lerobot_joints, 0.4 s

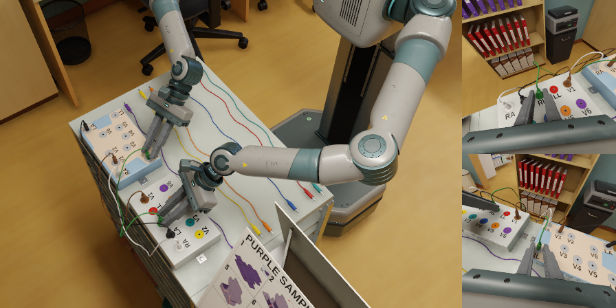R joints 80 26 -101 97 34 -57 76, 772 -50 68, 68 19 -71, 27 -96 0, 22. L joints 81 32 -99 82 45 -43 59, 851 156 69, 68 -18 -71, -25 -97 0, 22. Torso joints 741. Base. Camera 1055 734 1241, -33 -45 -83, -81 59 0
{"right_j1.pos": 80.2, "right_j2.pos": 26.2, "right_j3.pos": -100.9, "right_j4.pos": 96.5, "right_j5.pos": 33.8, "right_j6.pos": -57.2, "right_j7.pos": 76.3, "right_grip.pos": 17, "left_j1.pos": 80.5, "left_j2.pos": 31.7, "left_j3.pos": -99.3, "left_j4.pos": 82.4, "left_j5.pos": 44.9, "left_j6.pos": -43.4, "left_j7.pos": 58.8, "left_grip.pos": 17, "t1.pos": 740.5, "forward.pos": 0.0, "left.pos": 0.0, "turn_left.pos": 0.0}

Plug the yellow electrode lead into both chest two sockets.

{"right_j1.pos": 82.0, "right_j2.pos": 27.1, "right_j3.pos": -100.9, "right_j4.pos": 99.5, "right_j5.pos": 36.6, "right_j6.pos": -59.4, "right_j7.pos": 75.2, "right_grip.pos": 17, "left_j1.pos": 82.0, "left_j2.pos": 33.5, "left_j3.pos": -99.6, "left_j4.pos": 86.2, "left_j5.pos": 45.6, "left_j6.pos": -45.5, "left_j7.pos": 58.2, "left_grip.pos": 17, "t1.pos": 740.6, "forward.pos": -0.1, "left.pos": 0.0, "turn_left.pos": 0.0}
